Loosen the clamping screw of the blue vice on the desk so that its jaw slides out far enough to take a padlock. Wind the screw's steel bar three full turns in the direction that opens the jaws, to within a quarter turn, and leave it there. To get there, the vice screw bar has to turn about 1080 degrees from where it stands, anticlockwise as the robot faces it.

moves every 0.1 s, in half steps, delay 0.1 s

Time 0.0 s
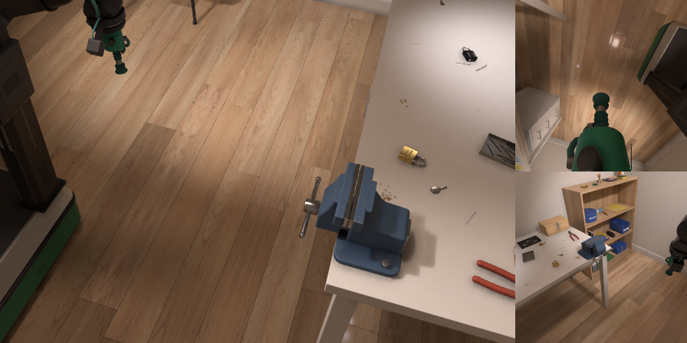C549 R442669458512599492403510478040e413629464

hold
R513502494499500494500
R536506484498500488500
R566514472497502480500
R591518460496502474500
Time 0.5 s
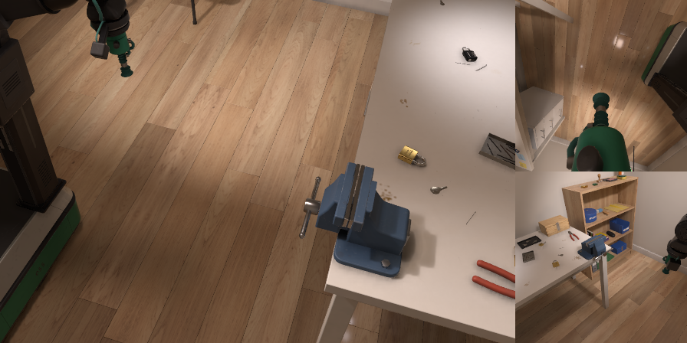C549 R447670456517598491404515478040e414630463

R602522456493502471500
R604522454493502471500
R606524453493502471500
R606522453495500470500
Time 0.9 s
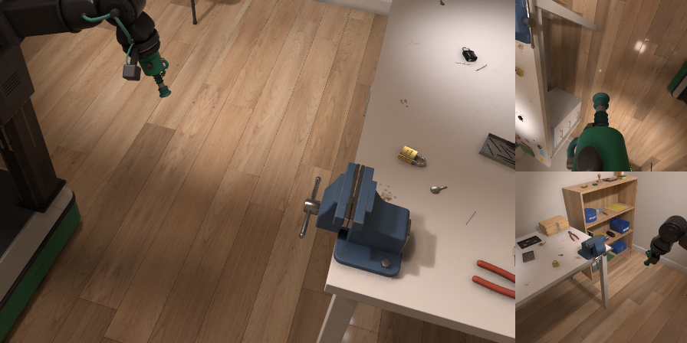C549 R468674447536593487408533479040e425635457

R604522456495500470500
R606524455493502471500
R604526456493502471500
R603524458495502470500
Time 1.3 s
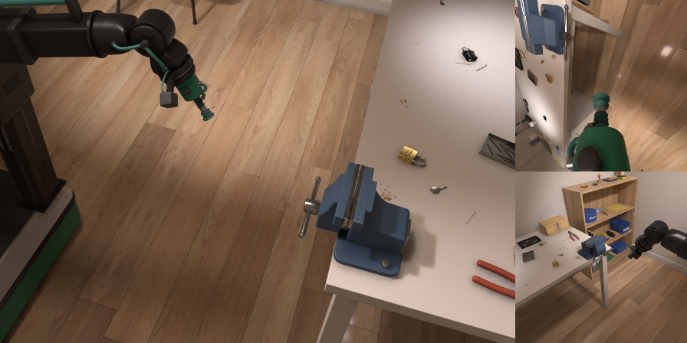C549 R489679438553583483416549478040e437643451

R605526458495502470500
R605528458493502471500
R605530458493502471500
R605532458495500470500
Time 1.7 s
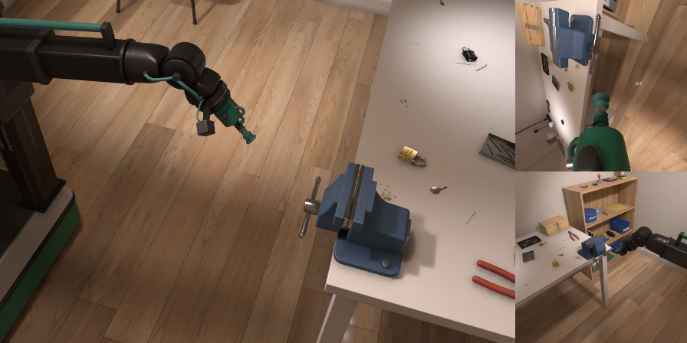C549 R511685429569570480427565477040e451652444

R597532463495500470500
R592532466493502471500
R571528475494502475500
R554524482497502480500
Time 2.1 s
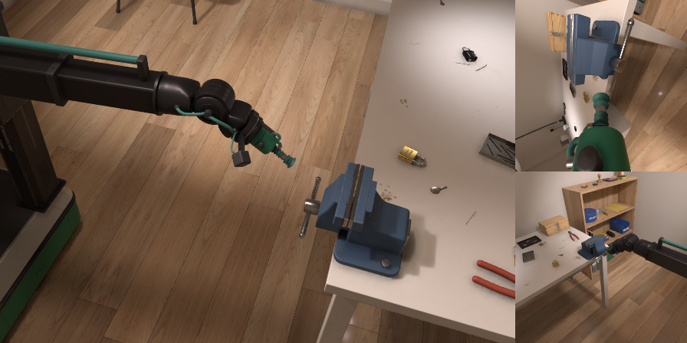C549 R530691422581554477441577474040e465665438

R533518489498500486500
hold
R502500500
hold
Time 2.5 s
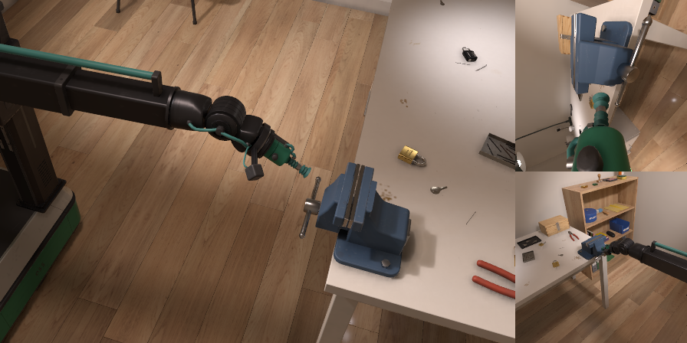C549 R536694420585547476448581473040e471672436

hold
R512508498502498500500
R532522497502496500500
R545536503504494499500
R545542513504494499500
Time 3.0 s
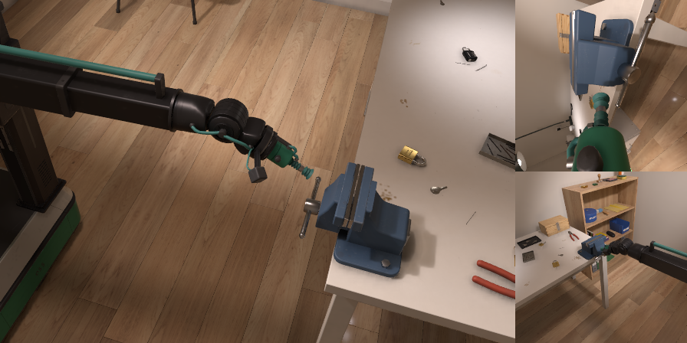C549 R539696420585547478448581473040e473673436

R534546521504492499500
R519552521504492499500
R506564515504494499500
R497574505
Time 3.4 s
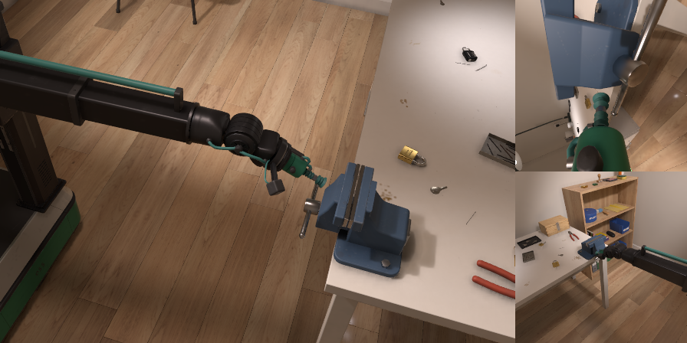C549 R546706423587547483450582473040e480682436

R487582484
R477584457
R467562432
R461534415
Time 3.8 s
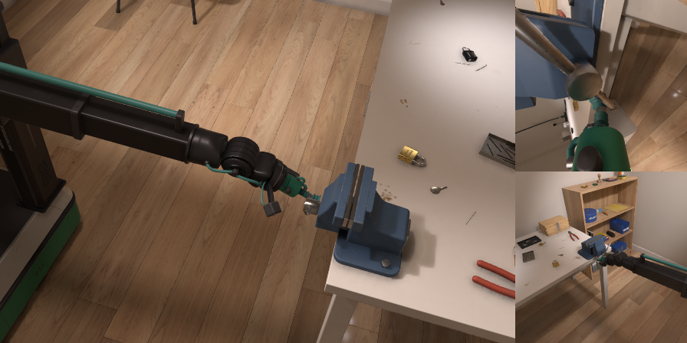C549 R545720420587547485451583473040e478695433

R460498409
R464462412
R473430427
R483410452
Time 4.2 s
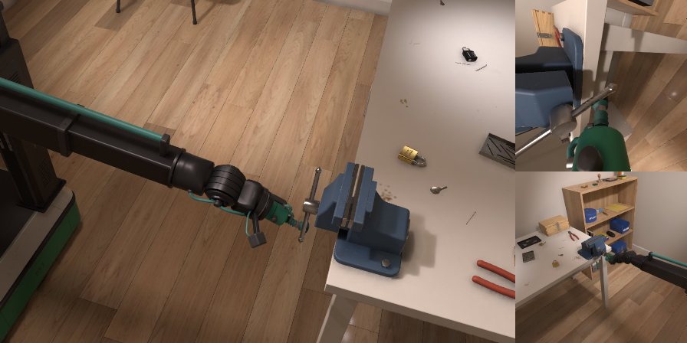C549 R537720403587547485450582473040e471693416

R496402484
R509404519
R520416554
R528436579
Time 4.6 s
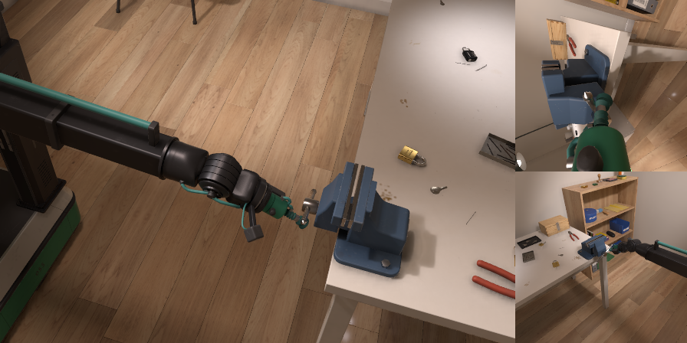C549 R536705400587548484450582473040e470681415

R532476592
R536506600
R530542590
R521572572
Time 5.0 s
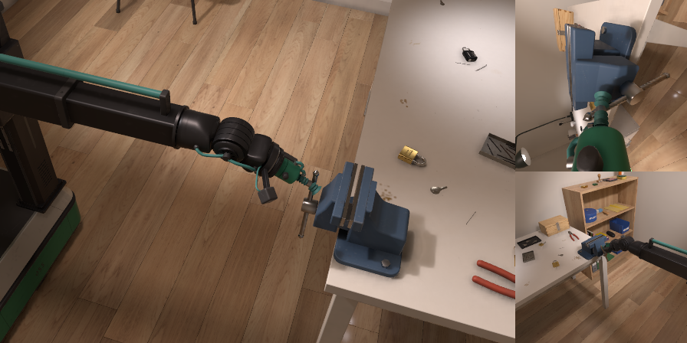C549 R542698415587547484450583473040e476675429

R508590541
R494596503
R479592467
R471578440
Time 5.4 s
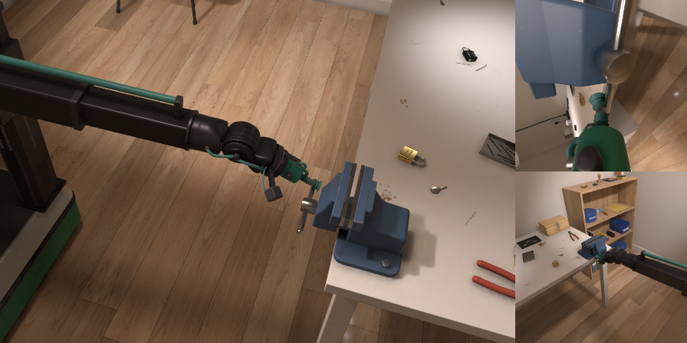C549 R545714425587547485451583473040e478689437

R463548417
R459518403
R459482401
R465450414
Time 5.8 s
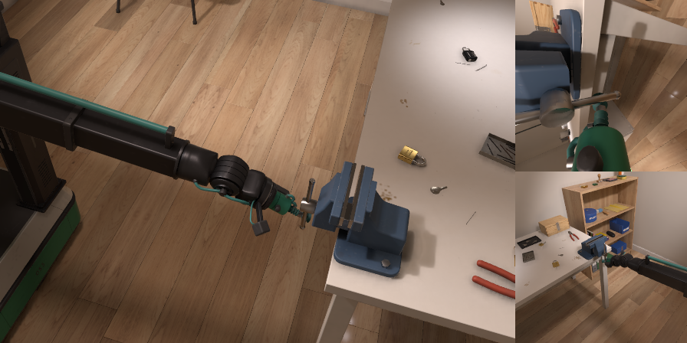C549 R538724409587547485450583473040e471697421

R478422439
R489406465
R502402498
R513406530
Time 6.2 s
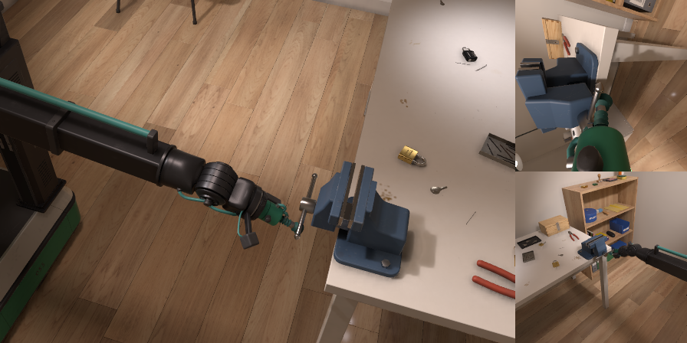C549 R534712399587547485450582473040e468687415

R524424563
R531452584
R535492594
R534522600
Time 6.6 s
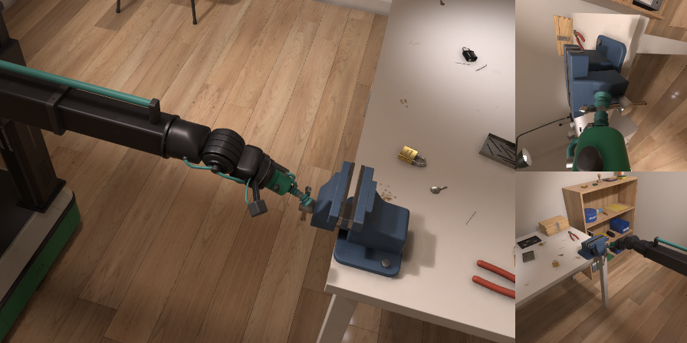C549 R539697410587547484450583473040e474674427

R525558581
R516582562
R502596524
R488594488
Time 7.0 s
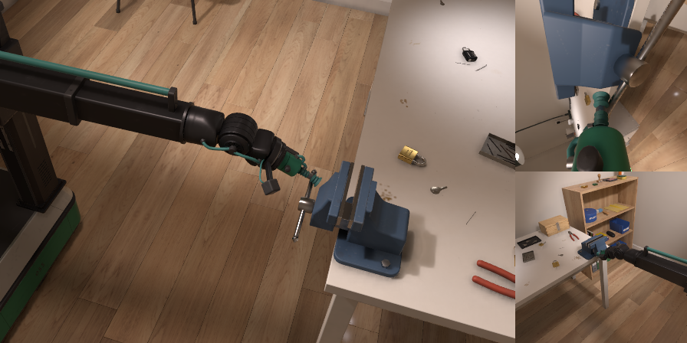C549 R544707425587547485451583473040e477683437

R477586453
R467568428
R459538407
R456504399
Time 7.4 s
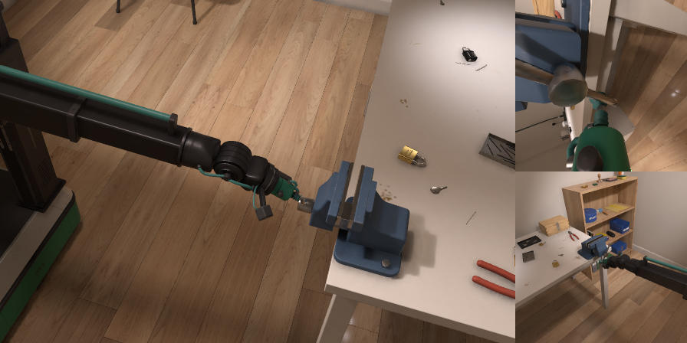C549 R541723419587547485451583473040e474697432

R461468407
R470436422
R482414448
R494402477
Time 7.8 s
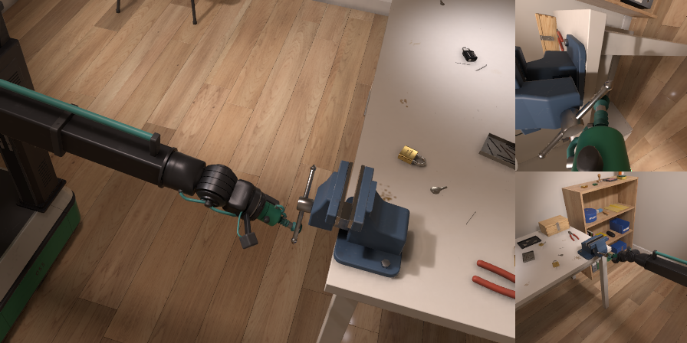C549 R534719403587547485450583473040e468693418

R506404511
R517410546
R525436573
R532468590
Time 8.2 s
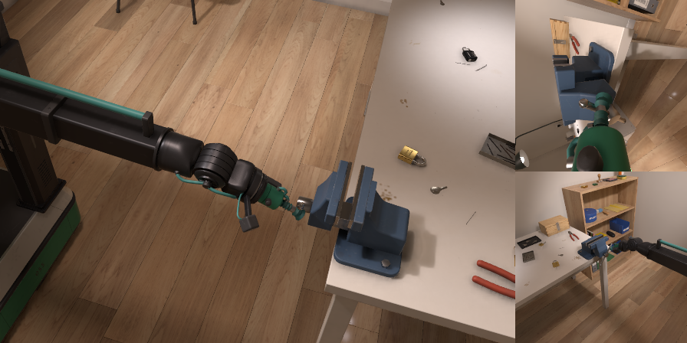C549 R534701403587547484450582473040e468677418

R535504596
R532536592
R521556568
R511556543
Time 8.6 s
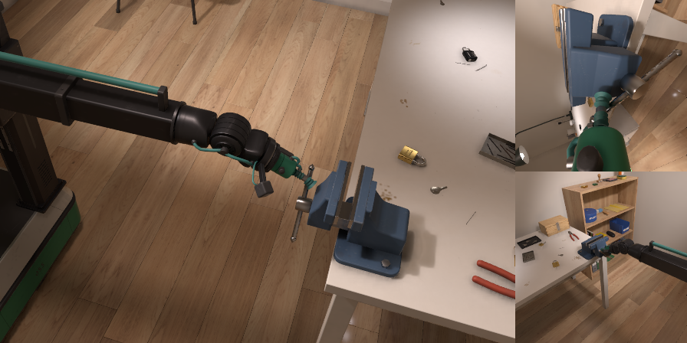C549 R540700419587547484451583473040e474677432

R502540514
R497518496
hold
hold
